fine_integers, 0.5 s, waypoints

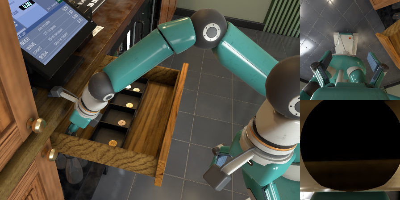R 591 -531 19, 34 -33 -88, -70 -71 0, 22. L 432 -73 244, 0 0 -100, 0 -100 0, 96. Camera 715 33 650, -44 -61 -66, -85 52 9
59064,-53071,1915,26705,-10903,6649,2247,43214,-7265,24444,31400,-14,-7,9600

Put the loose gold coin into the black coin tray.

55239,-50110,5951,26749,-10887,6585,1406,43281,-7303,24423,31403,-14,-8,9600
